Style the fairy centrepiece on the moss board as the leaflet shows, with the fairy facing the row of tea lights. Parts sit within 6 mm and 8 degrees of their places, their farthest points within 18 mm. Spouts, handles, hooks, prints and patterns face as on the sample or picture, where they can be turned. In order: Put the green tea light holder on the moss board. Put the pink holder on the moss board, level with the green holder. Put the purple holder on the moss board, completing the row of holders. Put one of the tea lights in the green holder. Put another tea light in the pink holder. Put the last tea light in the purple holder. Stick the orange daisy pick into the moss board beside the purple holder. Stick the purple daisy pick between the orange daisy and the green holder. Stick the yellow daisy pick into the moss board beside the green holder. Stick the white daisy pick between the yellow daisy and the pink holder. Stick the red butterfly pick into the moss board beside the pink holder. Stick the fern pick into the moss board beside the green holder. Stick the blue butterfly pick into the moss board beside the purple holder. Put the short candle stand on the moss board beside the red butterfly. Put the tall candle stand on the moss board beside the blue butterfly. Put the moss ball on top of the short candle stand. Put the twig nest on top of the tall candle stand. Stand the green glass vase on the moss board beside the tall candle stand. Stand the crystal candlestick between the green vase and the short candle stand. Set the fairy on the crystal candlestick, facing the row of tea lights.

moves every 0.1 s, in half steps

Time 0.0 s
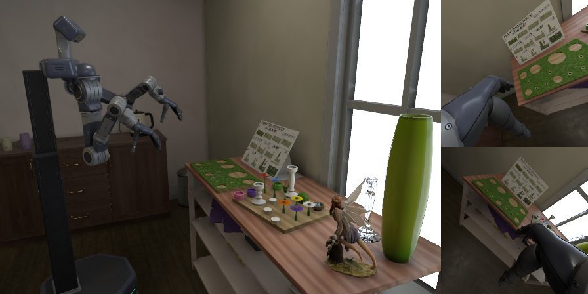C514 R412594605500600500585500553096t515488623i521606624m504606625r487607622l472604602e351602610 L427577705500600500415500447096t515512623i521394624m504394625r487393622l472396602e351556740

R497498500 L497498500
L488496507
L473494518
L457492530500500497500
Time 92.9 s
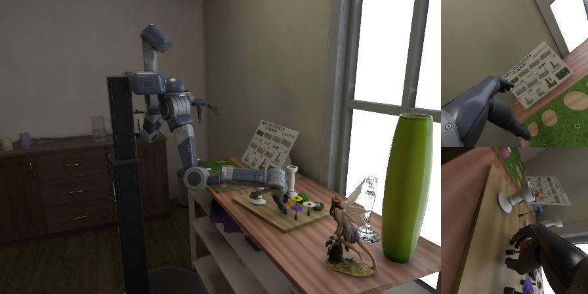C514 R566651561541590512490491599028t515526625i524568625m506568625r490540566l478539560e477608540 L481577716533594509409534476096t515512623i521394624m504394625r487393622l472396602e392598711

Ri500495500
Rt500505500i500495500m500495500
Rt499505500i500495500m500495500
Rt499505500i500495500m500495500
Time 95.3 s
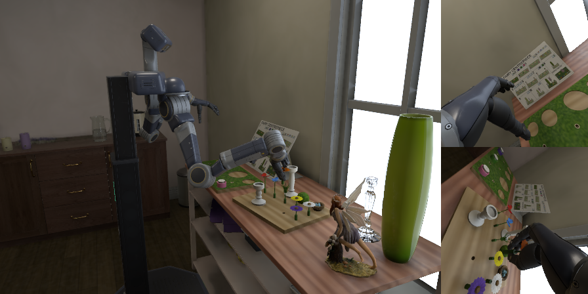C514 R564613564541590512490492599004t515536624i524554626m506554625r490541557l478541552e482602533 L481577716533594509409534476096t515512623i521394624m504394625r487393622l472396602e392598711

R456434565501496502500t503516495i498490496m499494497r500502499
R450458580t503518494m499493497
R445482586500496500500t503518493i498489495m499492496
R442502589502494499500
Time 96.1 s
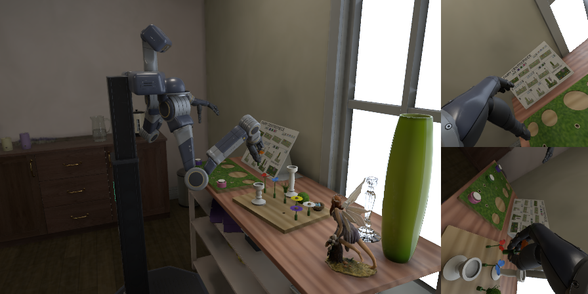C514 R541608601540590514484492598002t515537624i524554626m506554625r490543556l478542551e475611545 L481577716533594509409534476096t515512623i521394624m504394625r487393622l472396602e392598711

R443524588500496500500
R443524588500494500500
R443524588
R444522585502496499500
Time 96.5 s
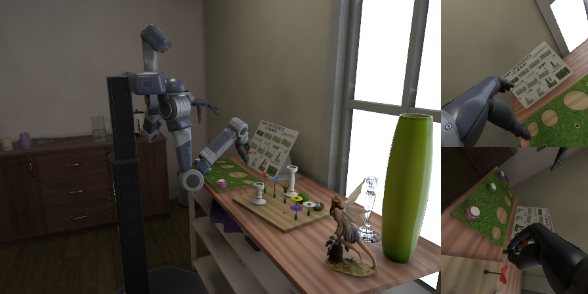C514 R528613621540591515481493598002t515537624i524554626m506554625r490543556l478542551e468615554 L481577717533594509409534476096t515512623i521394624m504394625r487393622l472396602e392598711

R444522585502494499500
R445524586
R445524586501496502500
R444524585500494500500e512498506
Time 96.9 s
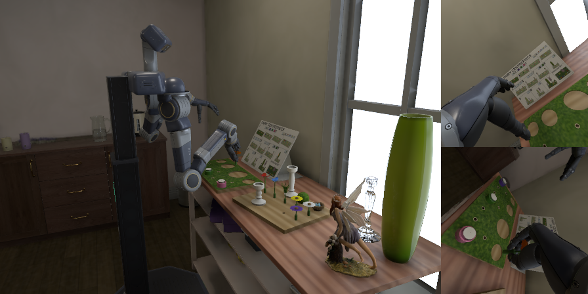C514 R516619640539591516477492597002t515537624i524554626m506554625r490543556l478542551e465616559 L481577717533594509409534476096t515512623i521394624m504394625r487393622l472396602e392598711

R444524585502496499500e525496506
R445524586502496499500e536494511
R445524586502494499500e547490520
R445522586
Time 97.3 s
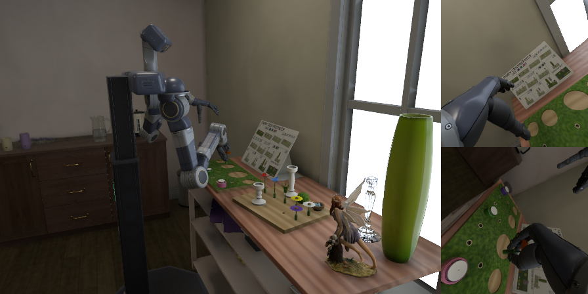C514 R504624660539590518473493596002t515537624i524554626m506554625r490543556l478542551e473615562 L481577717533594509409534476096t515512623i521394624m504394625r487393622l472396602e392598711

R445522586501496502500
R445522586501496502500
R445524586502496499500
R446524585502496499500
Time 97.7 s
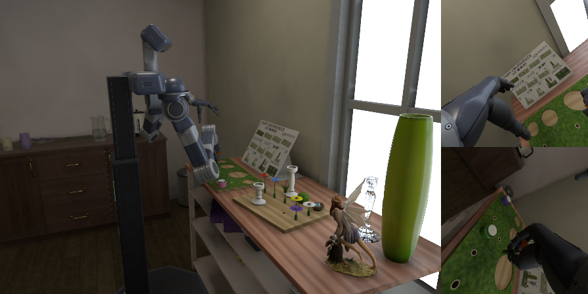C514 R491630679538590518471493595002t515537624i524554626m506554625r490543556l478542551e485611573 L481577717533594509409534476096t515512623i521394624m504394625r487393622l472396602e392598711

R446522585503496500500
R446522585503496500500
R448522587500496500500
R448522587500496500500
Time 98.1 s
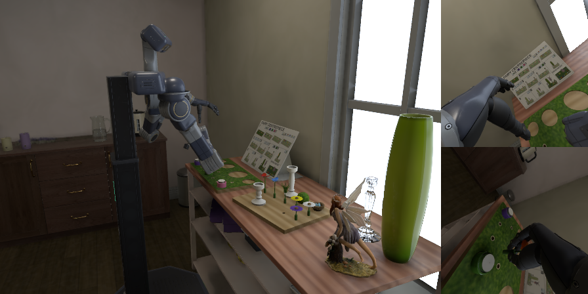C514 R479635699538590520467493594002t515537624i524554626m506554625r490543556l478542551e489605591 L481577717533594509409534476096t515512623i521394624m504394625r487393622l472396602e392598711

R448520584
R454520575503498500500
R462520563
R475520544
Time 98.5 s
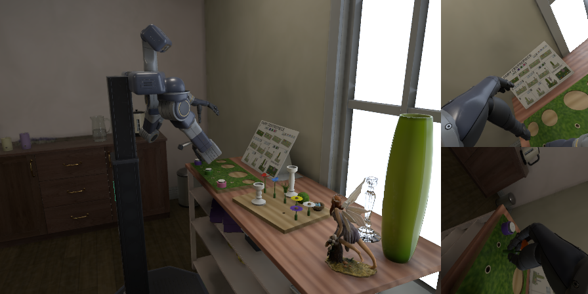C514 R468641716538590521466493594002t515537624i524554626m506554625r490543556l478542551e485598608 L481577717533594509409534476096t515512623i521394624m504394625r487393622l472396602e392598711

R486520525
R496516511
R500510503
R500504500
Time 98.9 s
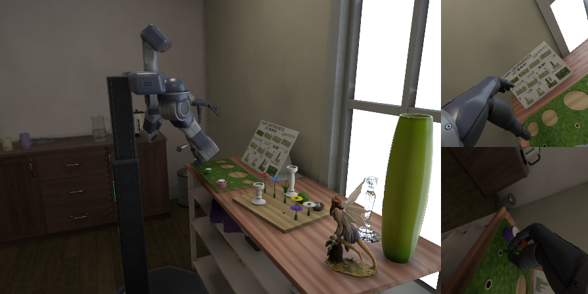C514 R466644720538590521466493594002t515537624i524554626m506554625r490543556l478542551e483597611 L481577717533594509409534476096t515512623i521394624m504394625r487393622l472396602e392598711

hold
Rt503517494i497489496
hold
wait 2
R499498496
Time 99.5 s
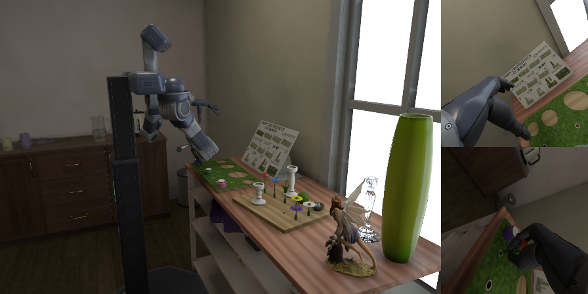C514 R466645720537590521466492594002t515536624i524553626m506554625r490543556l478542551e482597611 L481577717533594509409534476096t515512623i521394624m504394625r487393622l472396602e392598711

R501498494
hold
hold
hold
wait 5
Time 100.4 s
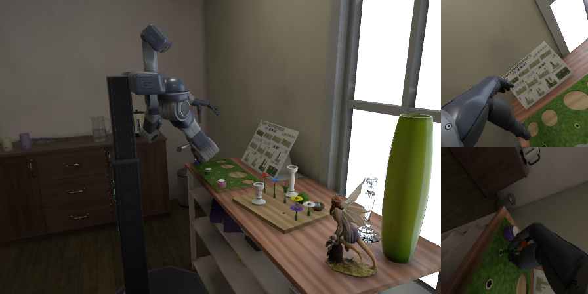C514 R466645719537590521466492594002t515536624i524553626m506554625r490543556l478542551e483597611 L481577717533594509409534476096t515512623i521394624m504394625r487393622l472396602e392598711

R499500498500496500500
R502504499499486498500
R503506500499482498500e517490502
R502506499499488498500
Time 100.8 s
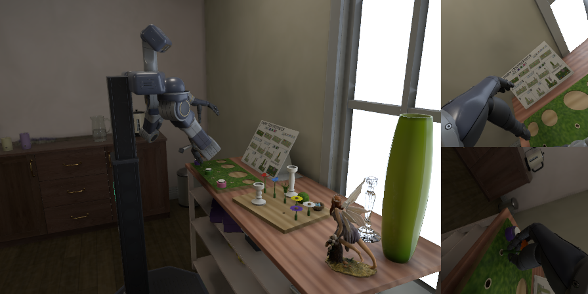C514 R467646720536590524457494590002t515536624i524553626m506554625r490543556l478542551e485596611 L481577717533594509409535476096t515512623i521394624m504394625r487393622l472396602e392598711

R500504497500494500500
R498504497500496500500
R498504497
R499504498
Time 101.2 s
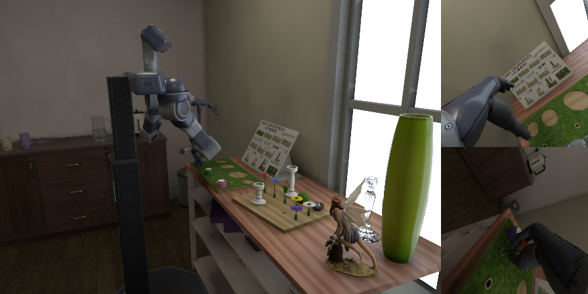C514 R467647720536590524455494589002t515536624i524553626m506554625r490543556l478542551e485596611 L481577717533594509409534476096t515512623i521394624m504394625r487393622l472396602e392598711

R502504499i497489495m500493497
hold
R499500498
R499502498
